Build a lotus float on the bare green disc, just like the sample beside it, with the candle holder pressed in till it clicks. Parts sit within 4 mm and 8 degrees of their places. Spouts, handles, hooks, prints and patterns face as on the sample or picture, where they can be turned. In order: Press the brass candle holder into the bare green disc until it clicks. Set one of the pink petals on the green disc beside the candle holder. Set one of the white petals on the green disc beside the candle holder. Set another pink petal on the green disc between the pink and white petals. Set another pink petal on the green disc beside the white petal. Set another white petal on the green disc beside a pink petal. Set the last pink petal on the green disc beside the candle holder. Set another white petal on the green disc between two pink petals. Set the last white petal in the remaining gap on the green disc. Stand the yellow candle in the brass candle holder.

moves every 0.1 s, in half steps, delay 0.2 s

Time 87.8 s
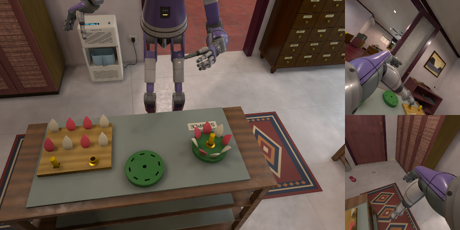C548 R396632488475591466419499558096t515488623i521606624m504606625r487607622e387545529 L523644462411512455463538585096t515512623i521394624m504394625r487393622e563667575

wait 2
Ri501500500r500489501
Ri502500500m501500500r500458494
Rm502500500r502436467
Rm502500500r503448447
Ri501500500r502477457
Rr501496478
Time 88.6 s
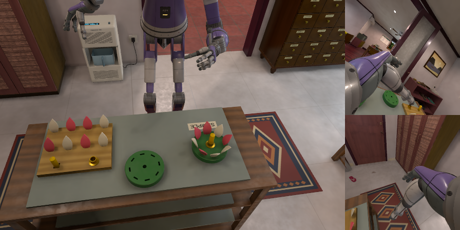C548 R396632488475591466419499558096t515488623i523605624m505606625r488551604e387545529 L523644462411512455463538585096t515512623i521394624m504394625r487393622e563667575

Rr500499493
Rr500500495
Rr500501496 B505500504
B516500514
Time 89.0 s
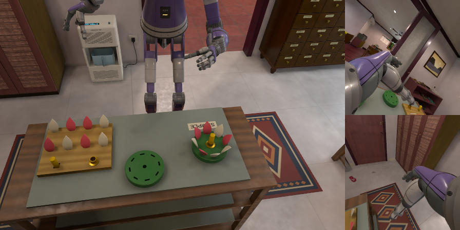C548 R396632488475591466419499558096t515488623i524605624m506606625r490539569e387545529 L523644462411512455463538585096t515512623i521394624m504394625r487393622e563667575

B531501528
B545502540
B555502548
B559502551
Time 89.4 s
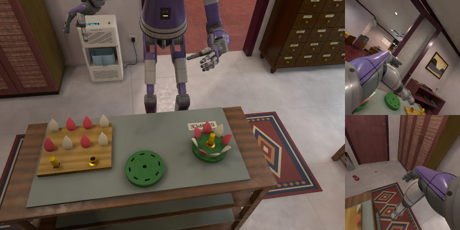C548 R401631475477591465415500553096t515488623i524605624m506606625r490540566e392545511 L529644456414512450458538582096t515512623i521394624m504394625r487393622e564667569

B558503551
B550502545
B538501534
B525501523
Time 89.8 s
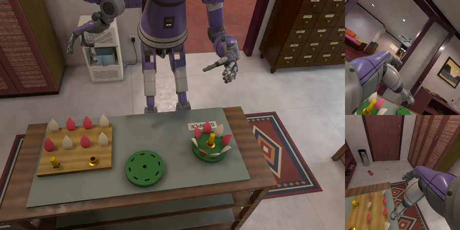C548 R420632437483591462409499540096t515488623i524605624m506606625r490540566e404545473 L549644437422512438446538575096t515512623i521394624m504394625r487393622e566667556

hold
hold
hold
hold
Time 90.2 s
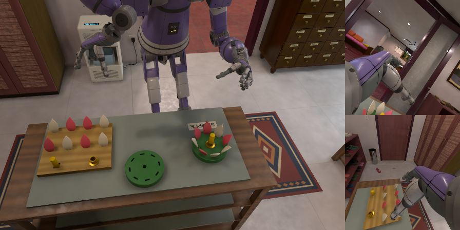C548 R428632424485591461406499535096t515488623i524605624m506606625r490540566e409545463 L558645431426512434442538572096t515512623i521394624m504394625r487393622e567667552

hold
hold
hold
hold
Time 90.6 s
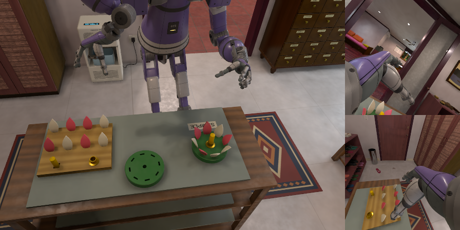C548 R428632426485591461406499535096t515488623i524605624m506606625r490540566e409545463 L557644432426512434442538572096t515512623i521394624m504394625r487393622e567667552

hold
hold
L514492504
L532482511
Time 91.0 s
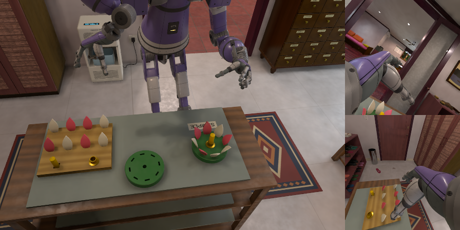C548 R428632426485591461406499535096t515488623i524605624m506606625r490540566e409545463 L557644432426512434442538572096t515512623i521394624m504394625r487393622e567667552

L557468518
L577458525
L588450528
L588450528
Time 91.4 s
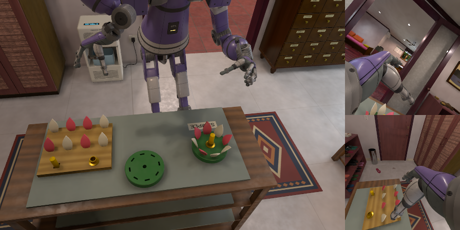C548 R428632426485591461406500535096t515488623i524605624m506606625r490540566e409545463 L566639435426512434442538572096t515512623i521394624m504394625r487393622e575664554

L589450527
L584452527
L564464520
L542476513
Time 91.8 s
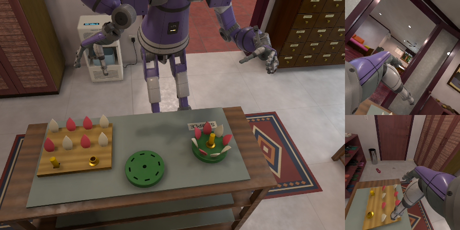C548 R428632426485591461406500535096t515488623i524605624m506606625r490540566e409545463 L585629441426512434442538572096t515512623i521394624m504394625r487393622e584658556

L521488505
hold
L500500500
hold
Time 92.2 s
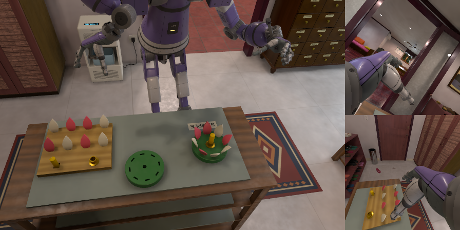C548 R428632426485591461406500535096t515488623i524605624m506606625r490540566e409545463 L593624444426512434442538572096t515512623i521394624m504394625r487393622e587657556

hold
R501502501500502497500
R501506504502506493500
R502510511504510486500e492500512
R506516516505516479500e491498517
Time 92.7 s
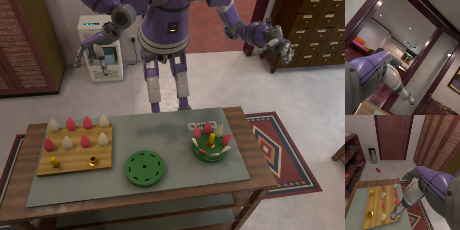C548 R428632426486591462407501537096t515488623i524605624m506606625r490540566e408546463 L593624444426512434442538572096t515512623i521394624m504394625r487393622e587657556

R513520520507522472500e483502520
R522524524509528462500e476508524
R531524523507534454500e472508531
R543520515504538445500e470512535
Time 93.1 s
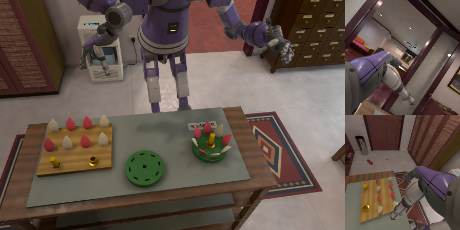C548 R431637431500595468416518552096t515488623i524605624m506606625r490540566e405546468 L593624444426512434442538572096t515512623i521394624m504394625r487393622e587657556

R556512508503544438500e466518539
R568502495501548429500e463524539
R578488478497554422500e461528541
R576470458494558419500e463534539
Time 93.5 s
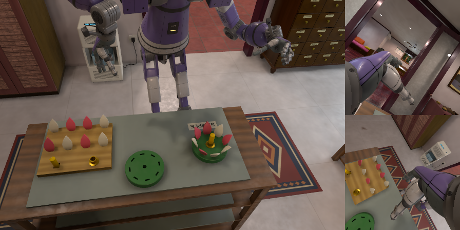C548 R444639432532588464453547574096t515488623i524605624m506606625r490540566e397550476 L593624444426512434442538572096t515512623i521394624m504394625r487393622e587657556

R570450437491564416500e463542539
R557432414490570415500e461550535
R533418397489578413500e466552531
R503410381491584413500e468556527
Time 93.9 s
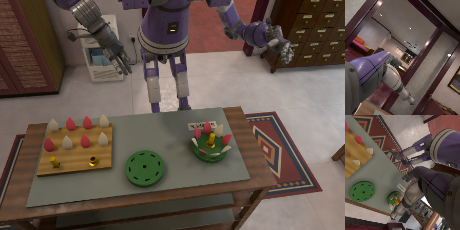C548 R460628419554558439524559577096t515488623i524605624m506606625r490540566e390558483 L593624444426512434442538572096t515512623i521394624m504394625r487393622e587657556

R469412374494586416500e471560521
R437426377498586421500e475562514
R408446381507590424500e478562509
R392476396515588430500e483560502
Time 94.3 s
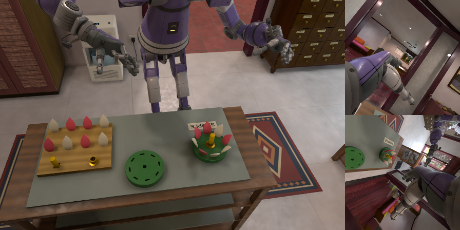C548 R454609391529527408590524536096t515488623i524605624m506606625r490540566e384570487 L593624444426512434442538572096t515512623i521394624m504394625r487393622e587657556

R383504409524588435500
R387536429533580441500
R402558451538572447500e495552483
R418574469546566450500e498546480
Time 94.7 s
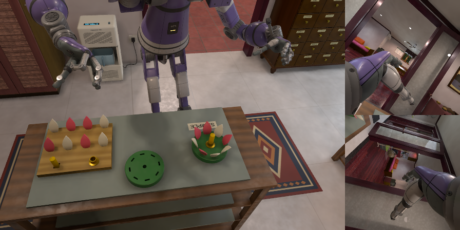C548 R429609372486540410594477475096t515488623i524605624m506606625r490540566e381581486 L593624444426512434442538572096t515512623i521394624m504394625r487393622e587657556

R440580487549556456500e501538477
R459582502552548459500e504530475
R480576513551540461500e504524475
R496566522550534463500e503520476
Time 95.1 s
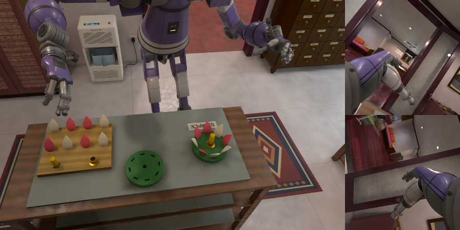C548 R415627369472575440563467430096t515488623i524605624m506606625r490540566e381589482 L593624444426512434442538572096t515512623i521394624m504394625r487393622e587657556

R507550526546528467500e505514479
R514540528543522469500e507508480
R520530528537516475500e506506483
R520518525531512477500e504504486
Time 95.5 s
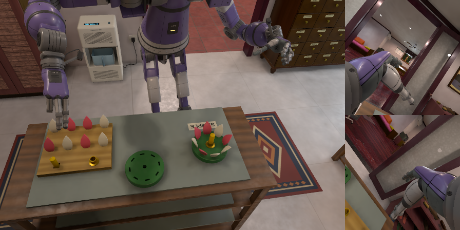C548 R416640376485596475539483410096t515488623i524605624m506606625r490540566e383593477 L593624444426512434442538572096t515512623i521394624m504394625r487393622e587657556

R517512522526510481500e503502489
R516508518522508485500e503500492
R513506515515504489500e502500493
R508504509509502495500e500502497
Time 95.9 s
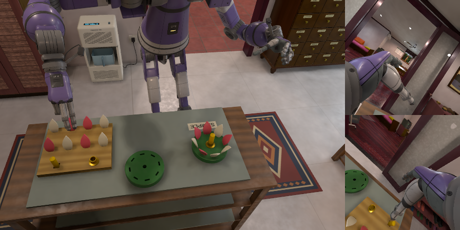C548 R420643382497600496530497405096t515488623i524605624m506606625r490540566e384593474 L593624444426512434442538572096t515512623i521394624m504394625r487393622e587657556

hold
hold
hold
hold
R500502500 L500504500
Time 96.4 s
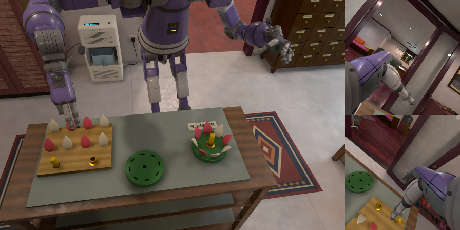C548 R421644383500600500529500404096t515488623i524605624m506606625r490540566e384593474 L593624444426512434442538572096t515512623i521394624m504394625r487393622e587657556

R500514500e501508499 L500514500e494514497
R500528500503500500500e500520497 L501528499501500501500e493530495
R499540501e500532497 L501538499e495542494
R500544500e500534500 L500542500500500500500e493548495
R501554501e500536500 L499554501e487554495
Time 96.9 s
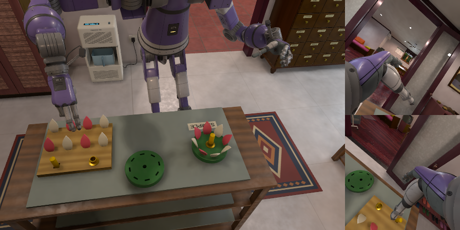C548 R421648383499600501529501404096t515488623i524605624m506606625r490540566e384597473 L593629444426512434442537572096t515512623i521394624m504394625r487393622e586663555

R501550501e500534500 L500550500e489552494
R500544500e500532500 L500544500500500500500e495548494
R500538500e500532500 L500538500e499544496
R500538500e500532500 L500538500e497542497
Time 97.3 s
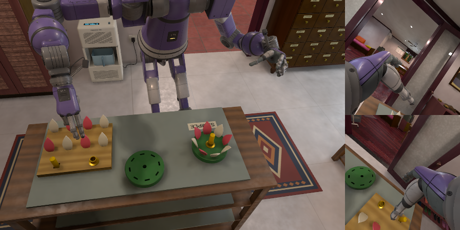C548 R421659383499600501529501404096t515488623i524605624m506606625r490540566e384604473 L593639444426512434442537572096t515512623i521394624m504394625r487393622e584674554

R499534499e500528500 L500536500e497540497
R500538500e501526499 L500538500e497540497
R500540500e501528499 L500540500e497542497
R500540500e501528499 L500540500e497542497
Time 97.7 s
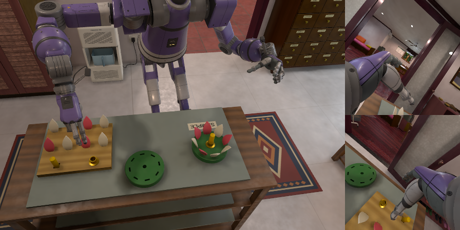C548 R421667383500600501529501404096t515488623i524605624m506606625r490540566e384611473 L593648444426512434442537573096t515512623i521394624m504394625r487393622e583682554

R500536500e503526500 L500536500e497540497
R500540500e501526499 L500540500e494542497
R500538500e501526499 L500538500e494540497
R500538500499500499500e503524500 L500538500e494540497
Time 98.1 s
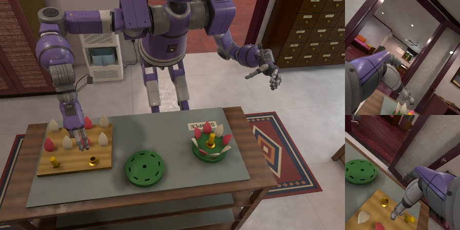C548 R421676383499600501529501404096t515488623i524605624m506606625r490540566e384617473 L593656444426512434442537572096t515512623i521394624m504394625r487393622e582692553

R500538500e503522500 L500538500499500499500e496540496
R500534500e504520499 L500534500e499540496
R500522500e504514499 L500522500e503534497
R501510499e503502500 L500510500
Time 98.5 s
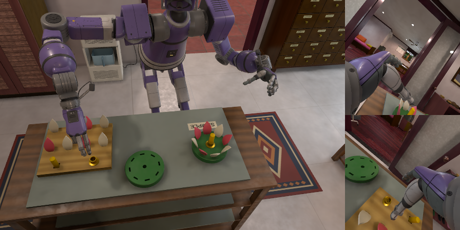C548 R421684383500600501529501404096t515488623i524605624m506606625r490540566e385621473 L593664444426512434442538572096t515512623i521394624m504394625r487393622e582700552

hold
hold
R499504501500500500500
hold
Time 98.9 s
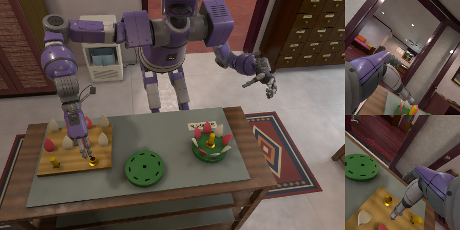C548 R422686383500600500529500404096t515488623i524605624m506606625r490540566e385622473 L593666444426512434442538572096t515512623i521394624m504394625r487393622e582702552

R500502500t500501500i500496501m500498500
R501514499t500507501i500490501m500493500
R500532497t500511501i500486501m500488500
R500562494t500514501i500488500m500488500
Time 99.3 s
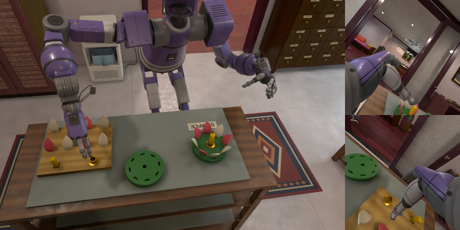C548 R421686383500600500529500404096t515488623i524603625m506605625r490540566e385622473 L593666444426512434442538572096t515512623i521394624m504394625r487393622e582702552

R500584492499500501500t500512500i500489500m500488500
R502580493t500512500i500496500m500488500
R502556496t500506500i500496500m500495500
R500530497t500505500i500497500m500495500
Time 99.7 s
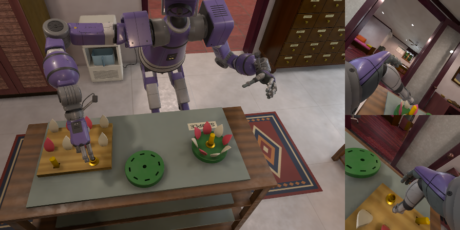C548 R422700382500600500529500404069t515504624i524587626m506590625r490540566e386628469 L593666444426512434442538572096t515512623i521394624m504394625r487393622e582702552

R499512499t500506500m500498500
Rt500501500i500499500m500499500
Rt500504500i500498500m500498500
Rt500501500
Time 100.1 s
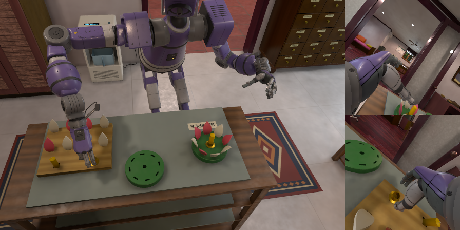C548 R422706381500600500529500404057t515512624i524584626m506584625r490540566e386630467 L593666444426512434442538572096t515512623i521394624m504394625r487393622e582702552

R501508501t500506500i500493500m500493500
R501518501t500511500i500489500m500488500
R501528501t500511500i500488500m500488500
R500532500t500510500i500487500m500488500
R500528500t500510500i500489500m500489500
